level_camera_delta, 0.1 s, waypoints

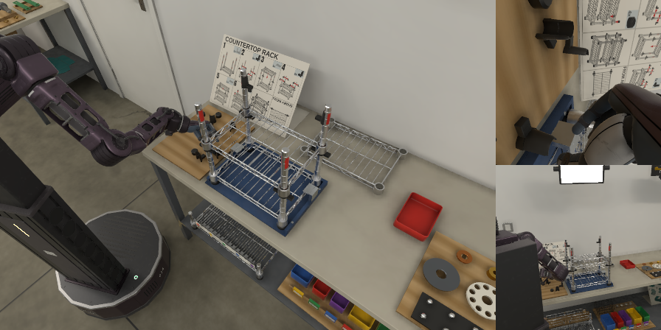R -182 856 839, 58 66 -49, 64 0 77, 13, tips 13 21 105, 13 58 106, 6 37 62, -8 34 55, -18 33 50. Base. Camera 934, -5 76 64, 100 6 0

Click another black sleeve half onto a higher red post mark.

R500507500502500499499t500501500i500500500m500499499r500500499l500499499 B500500500
